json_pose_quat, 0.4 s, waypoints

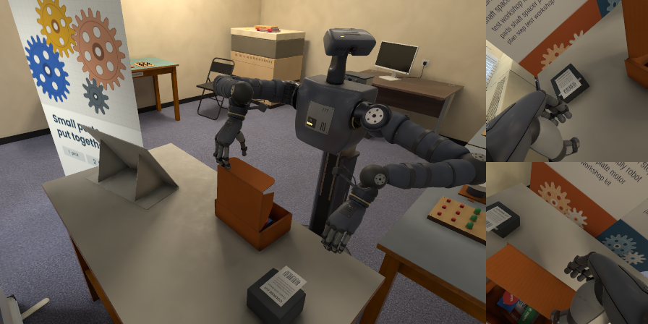R 565 2 1088, -23 7 -97, 97 12 -22, 66, tips 15 6 124, 21 87 125, 4 88 125, -13 88 122, -27 88 109. L 482 366 944, 0 -3 -100, -100 0 0, 34, tips 15 -22 124, 21 -71 126, 4 -71 125, -13 -71 122, -27 -74 109. Base. Camera 1104 671 1559, -57 -66 -49, -77 64 3
{"right": {"position": [0.565, 0.002, 1.088], "rotation": [0.112, -0.662, -0.740, 0.050], "gripper": 0.066, "thumb": [0.015, 0.006, 0.124], "index": [0.021, 0.087, 0.125], "middle": [0.004, 0.088, 0.125], "ring": [-0.013, 0.088, 0.122], "little": [-0.027, 0.088, 0.109]}, "left": {"position": [0.482, 0.366, 0.944], "rotation": [0.009, 0.706, -0.708, 0.011], "gripper": 0.034, "thumb": [0.015, -0.022, 0.124], "index": [0.021, -0.071, 0.126], "middle": [0.004, -0.071, 0.125], "ring": [-0.013, -0.071, 0.122], "little": [-0.027, -0.074, 0.109]}, "base": [0.000, 0.000, 0.000]}

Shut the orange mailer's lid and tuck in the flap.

{"right": {"position": [0.567, 0.033, 1.086], "rotation": [0.083, -0.659, -0.742, 0.091], "gripper": 0.067, "index": [0.021, 0.088, 0.125], "middle": [0.004, 0.088, 0.126], "little": [-0.027, 0.089, 0.109]}, "left": {"position": [0.479, 0.370, 0.943], "rotation": [0.002, 0.707, -0.707, 0.000], "thumb": [0.015, -0.023, 0.124], "middle": [0.003, -0.071, 0.125]}}
